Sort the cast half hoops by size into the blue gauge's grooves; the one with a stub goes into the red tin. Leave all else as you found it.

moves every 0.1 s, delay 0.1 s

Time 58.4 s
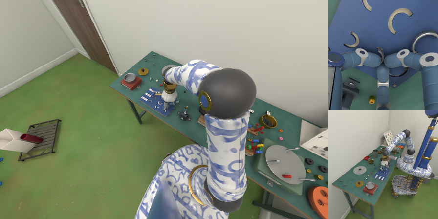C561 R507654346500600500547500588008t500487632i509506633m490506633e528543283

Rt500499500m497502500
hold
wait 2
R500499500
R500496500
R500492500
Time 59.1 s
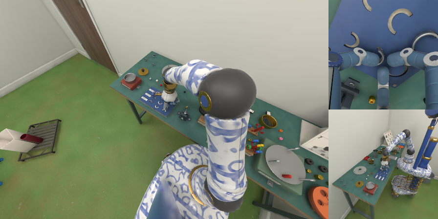C561 R507653346500600500547500588014t500485632i513508633m487508633e528543283

R501482500
R502471500
R508459500500497500500
R516451501500492500500
R530452502500486500500
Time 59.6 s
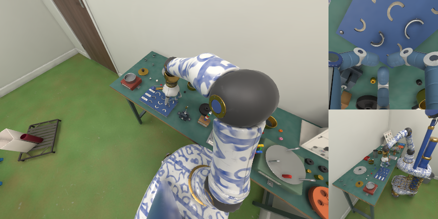C561 R510638346500600500544500590014t500485632i513508633m487508633e531539278

R542460502500482500500
R552473503500477500500
R558485503499474499500
R560493504499474499500
R560498504500473500500
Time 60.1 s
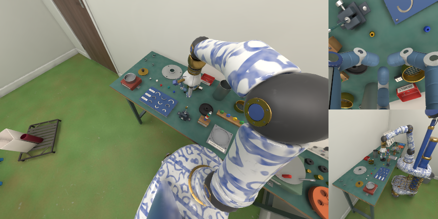C561 R539622347500600500501500600014t500485632i513508633m487508633e543534270

R561500503500472500500
R560501503500473499500
R560500503500473499500
R560500503500473499500
R561500503500473499500
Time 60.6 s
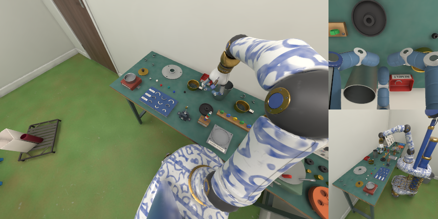C561 R569622348499600500455500590014t500485632i513508633m487508633e552535272

R560500504500473499500
R561500504501472499500
R560500503501472500500
R560500503500473500500
R561500504500473499500
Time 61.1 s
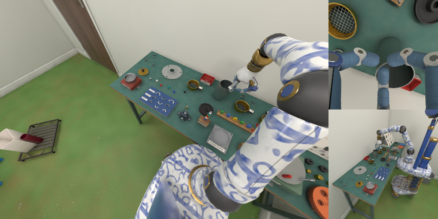C561 R602622350499600500417499555014t500485632i513508633m487508633e566540278

R561501503501473499500
R560502503501473499500
R560507503501473499500
R557514504501474499500
R548525503500478499500
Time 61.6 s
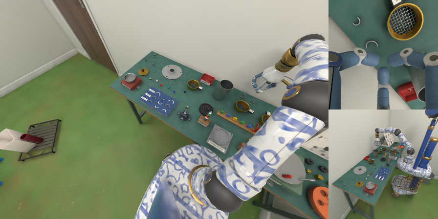C561 R639625351499600500400499503014t500485632i513508633m487508633e589559287

R537534503500483499500
R521532502501490499500
R508525501
R501514501
hold
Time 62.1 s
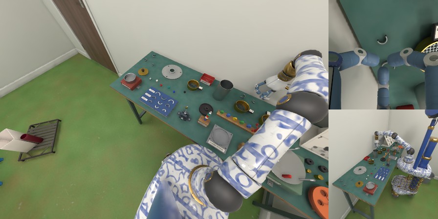C561 R650639351499600500401499486014t500485632i513508633m487508633e597570290

hold
hold
hold
hold
R499508500500508500500t500497500i503501500m498501500
R498518499500518500500e496501505
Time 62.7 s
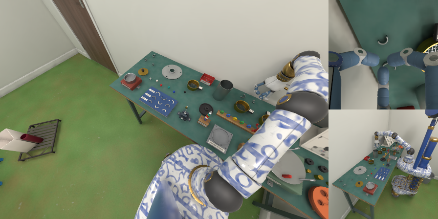C561 R649641351500600500400500491015t500484632i513508633m486508633e597570290

R498527499500526500500e495502506
R498531499500529500500
R498528499500523500500
R499521499500514500500
R499510500500507500500
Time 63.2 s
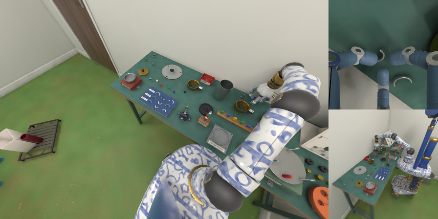C561 R648655351500600500405500532020t500482632i516509633m485509633e596572293

hold
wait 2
R500500500t500503500i497499500m503498500
Rt500505500i496498500m505497500
Rt500505500i496498500
Rt500505500i496497500m505497499
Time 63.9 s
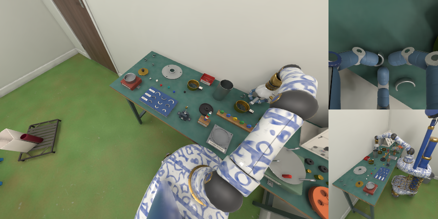C561 R648656351500600500406500534015t500484632i514508633m487508633e595572293

Rt500504500i496497500m505497499
Rt500504500i496497500m505497500
Rt500504500i495498500m504498500
Rt500499500i495498500m500500499
Rt500501499i499500499m502498498
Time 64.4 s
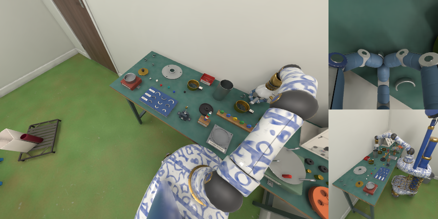C561 R648656351500600500406500534003t500490633i508505633m493505634e595572293

Rt500503497i497498496m504497496
R500498500t500505497i496497495m506497496
R500489500
R500479500i496497497m505496497
R500474499
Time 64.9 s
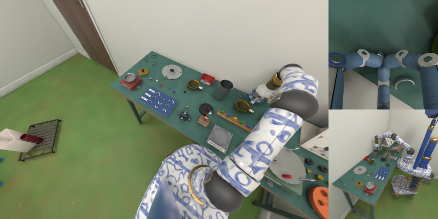C561 R648654351500600500406500534002t500490633i507505632m493505632e595571292

R500475500
R500484500
hold
hold
hold
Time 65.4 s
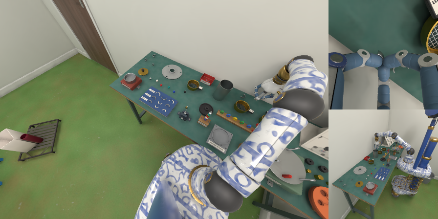C561 R648644351500600500406500534002t500490633i507505632m493505633e594569291

R499489500
R496476500500499500500
R486464499500497500500
R475458498500495500500
R461462497500492500500
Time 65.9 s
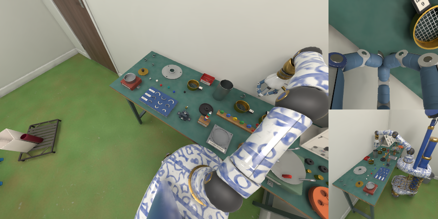C561 R644633351500600500405500531002t500490633i507505632m493505633e592565290

R449472495500489500500
R443484495499487500500
R440492495499487501500
R440497495499487501500
R440499495500487501500i497498498m504495496
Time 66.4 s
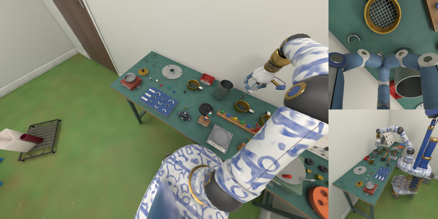C561 R616622349500600500401500510002t500490633i507505632m493505633e576546281

R440500495500487501500
R440500495499487500500
R440500495499487500500
R440500496500487501500
R441499496500487501500
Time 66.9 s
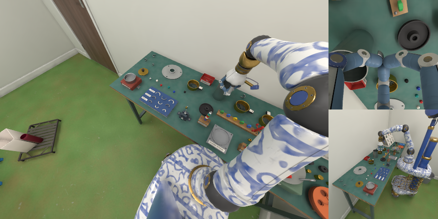C561 R582622347501600500401501485002t500490633i507505632m493505633e562536272

R440499495499487501500
R440500495499487501500
R441500495500487501500
R440500495500487501500
R441500495500487501500
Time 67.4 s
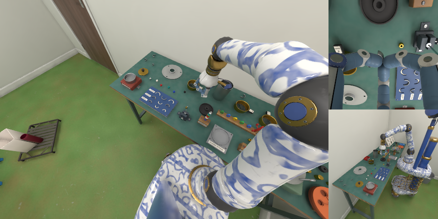C561 R549622345500600500408500461002t500490633i507505632m493505633e553533268

R441500496500487500500
R441499495500488500500
R440500495500488501500
R440502495500487501500
R442507496500487501500e482507514
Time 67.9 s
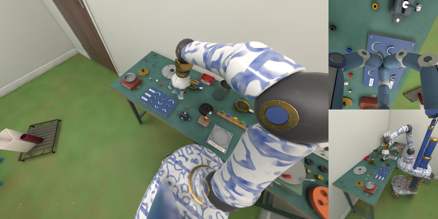C561 R516622343501600500420501440002t500490633i507505632m493505633e546534270

R443514496500488501500
R449526496500489501500
R458537497500491501500i497498499m504494495
R472545498500494501500
R485546498500497501500
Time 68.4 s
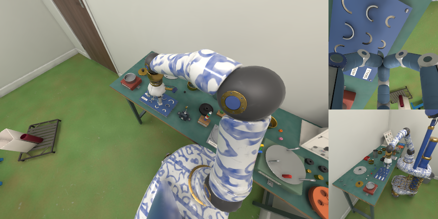C561 R489636341500600499433500425002t500490633i507504633m493505633e536540281

R494538499501498501500
R499525500
R501513500
R501504500
hold
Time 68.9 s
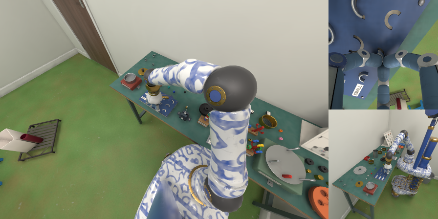C561 R486651341500600500435500424002t500489633i507504633m493504633e532546288

hold
R500502500500498500500
R499504500500496500500
R499505500500497500500
R499505500
R500503500
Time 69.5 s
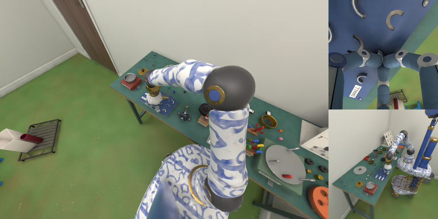C561 R486652341500600500438500421002t500489633i507504633m493504633e532546289

R500501500
R500500499
hold
hold
R500500500
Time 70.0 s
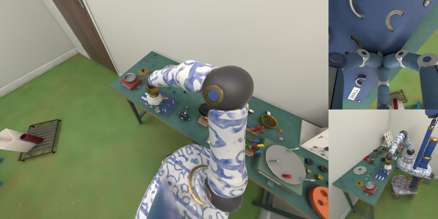C561 R486653341500600500438500421002t500489633i507504633m493504633e532547289

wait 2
Rt500504497i498499499m503496497
Rt500501499i499500499m501498499
Rt500499500i501500500m499500500
Rt500498500i501501500m499501500
Rt500497500i502501500m498501500
Rt500496500i505503500m495503500
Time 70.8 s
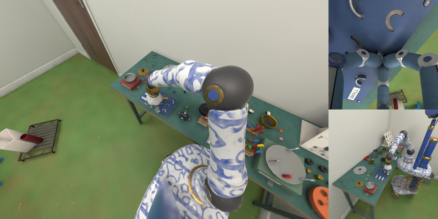C561 R486653341500600500438500421004t500488633i508505633m492505633e532547289

Ri505503500m495503500
hold
Ri502501500
hold
hold
hold
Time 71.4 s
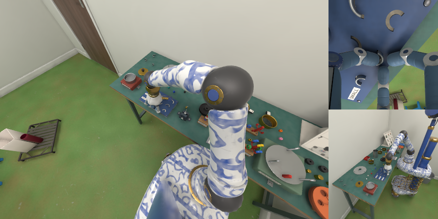C561 R486653341500600500438500421014t500485633i513508633m487508633e532547289

R500499500
R500496500
R500492500
R501482500
R504472500500502500500
R516464501500508500500
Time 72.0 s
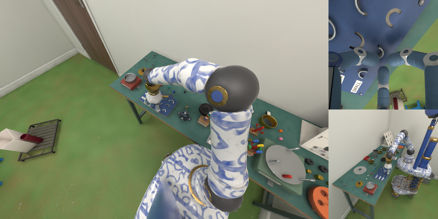C561 R486646341500600500437500422014t500485633i513508633m487508633e533544286

R529461503499515500500
R541466505499523500500
R551475507499528499500
R557484508500531499500
R557490507500531500500
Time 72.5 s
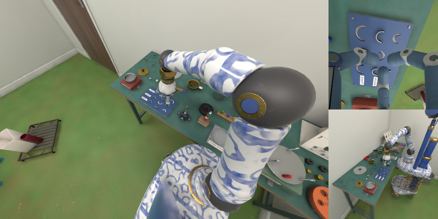C561 R510630343500600500410500457014t500485633i513508633m487508633e542536275

R558493507499532500500
R559494508499533499500
R558495508500532499500
R559494508500532499500
R559494508500532500500
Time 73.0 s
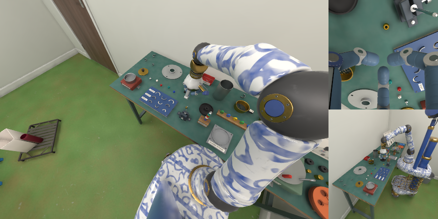C561 R542626347499600500401500517014t500485633i513508633m487508633e549534271

R559494508500532500500
R559494507500532499500
R559494507500532499500
R559495508500532499500
R558495508500532500500e512509514
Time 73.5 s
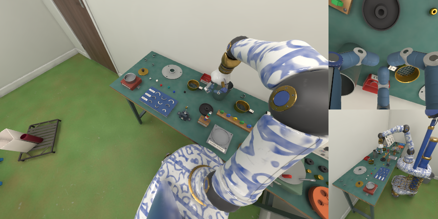C561 R574623351499600500429500570014t500485633i513508633m487508633e557537275

R558494508500532500500
R558494508500532499500
R558495507500532499500
R559495507500532499500
R559496507500531500500
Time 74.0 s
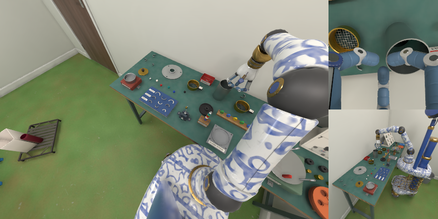C561 R604620354499600500477500597014t500485633i513508633m487508633e564542282

R558500508500531500500
R556509508501531499500
R553519507501529499500
R541532505500522499500
R528541504500515499500
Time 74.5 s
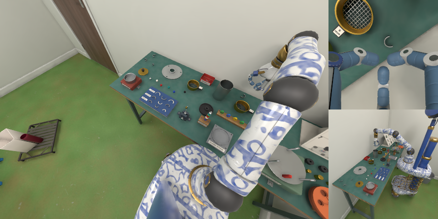C561 R634625357499600500533501594014t500485633i513508633m487508633e581559294

R514535503501508499500
R505525501501503500500
R501513500
hold
R499500500
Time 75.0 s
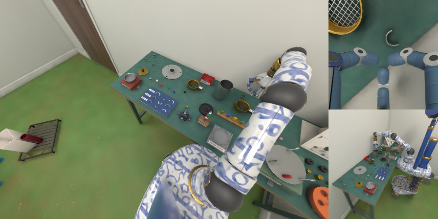C561 R640639358499600500544501590014t500485633i513508633m487508633e586568297

hold
R500501500500500499500t500498500i502501500m498501500
R500505502497501497500t500497500i503501500m497501500
R500511504495502496500
R499522505495502496500
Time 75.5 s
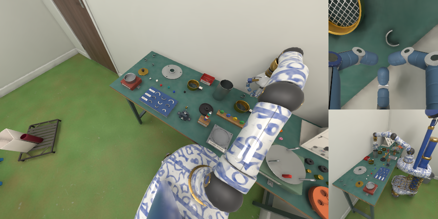C561 R640641358502600497544502590018t500483633i515508633m485508633e585568298

R500529503496501496500
R500526502
R500520501
R500514500
R500511500
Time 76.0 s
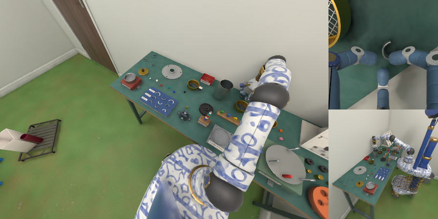C561 R640654359506600492546504589020t500482633i516509633m484509633e585575303

hold
hold
R500500500
hold
Rt500504500i497499500m503499500
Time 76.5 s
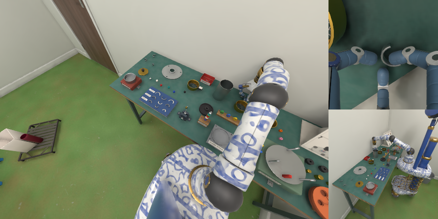C561 R640656359506600492546504589020t500482633i516509633m484509633e585576303

Rt500506500i495498500m505497500
hold
Rt500505499i495497499m505497499
Rt500505499i495497499m505497499
Rt500505500i495497500m505497500
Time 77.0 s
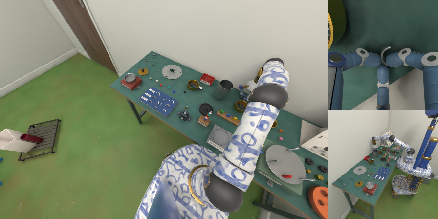C561 R640656359506600492546504589008t500489633i510506633m490506633e585576303

Rt500505500i496497500m504498500
Rt500500499i499499499m501500499
Rt500502497i496497495m504499496
Ri495497495m504498496
R500498499
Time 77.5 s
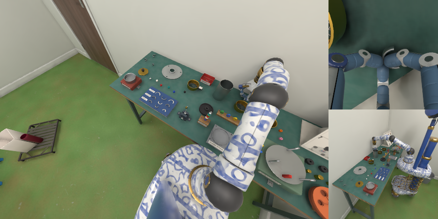C561 R640656359506600492546504589003t500491632i509505633m492504632e585576303

R500490499
R500481497500499500500m504500498
R500473485499492501500
R501469471499483502500
R502470458500476502500
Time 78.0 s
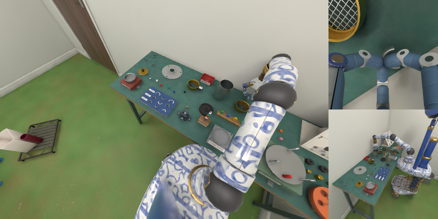C561 R640647355506600492538505593003t500491632i509505633m492504632e584571300

R502475450499471503500
R502478445499468503500
R502480444499468503500
R502481443499468503500
R503482444499467503500
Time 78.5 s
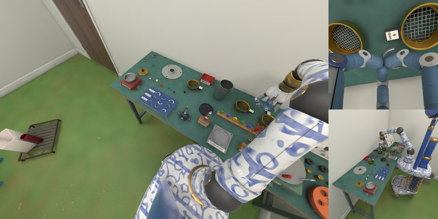C561 R640634327505600496482505598003t500491632i509505633m492504632e580547280

R503482443499467503500
R503482444499468503500
R503482443500467502500
R503483443500467502500
R503482444499468502500
